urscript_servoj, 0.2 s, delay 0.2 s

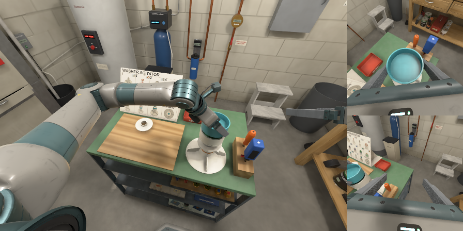R joints 28 51 3 125 -113 87 15, 611 -364 345, 69 36 -63, 37 -92 -11, 128. L joints 73 26 -76 124 -125 76 47, 555 -59 253, 37 -49 -79, -76 -65 5, 111. Torso joints 818. Base. Camera 134 18 705, 68 17 -72, 24 -97 0
servoj([0.4849, 0.8839, 0.0588, 2.1851, -1.9650, 1.5200, 0.2640]) # right
rq_move(0) # right
servoj([1.2692, 0.4506, -1.3187, 2.1692, -2.1776, 1.3213, 0.8208]) # left
rq_move(34) # left
set_torso([0.818])
set_base([0.000, 0.000, 0.0000])

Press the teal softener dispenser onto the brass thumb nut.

servoj([1.2605, 0.4511, -1.3228, 2.1618, -2.1866, 1.3135, 0.8139]) # left
rq_move(54) # left
set_base([0.000, 0.000, 0.0003])
